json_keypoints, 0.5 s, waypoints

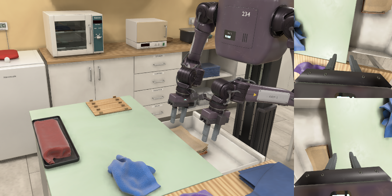R 366 -83 915, 16 -3 -99, 98 -14 16, 40. L 367 111 916, 16 -3 -99, -98 13 -16, 40. Base. Camera 1158 757 1482, -55 -75 -38, -81 59 2
{"right": {"points": [346.9, -79.3, 1033.4, 336.7, -78.4, 910.1, 394.9, -86.7, 919.7]}, "left": {"points": [347.2, 114.2, 1034.0, 337.3, 114.6, 910.7, 396.0, 107.0, 920.6]}, "base": [0.0, 0.0, 0.000]}

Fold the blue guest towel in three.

{"right": {"points": [542.9, -84.8, 1050.2, 531.2, -81.8, 927.2, 589.0, -93.1, 935.8]}, "left": {"points": [540.8, 109.3, 1051.7, 528.4, 110.9, 928.6, 587.1, 101.7, 937.2]}}
